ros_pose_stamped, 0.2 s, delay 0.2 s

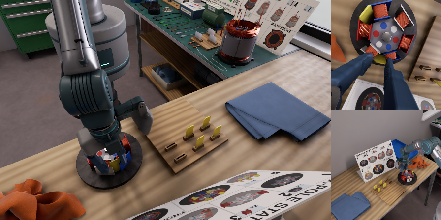R 687 1 872, -1 10 -100, -18 98 10, 34. Camera 994 7 1358, -65 26 -71, 34 94 3
pose: {position: {x: 0.6871, y: 0.0011, z: 0.8724}, orientation: {x: -0.089, y: 0.995, z: 0.049, w: 0.000}}
gripper: {position: 0.0338}

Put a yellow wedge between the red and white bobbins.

pose: {position: {x: 0.6813, y: 0.0283, z: 0.9106}, orientation: {x: -0.093, y: 0.994, z: 0.049, w: 0.000}}
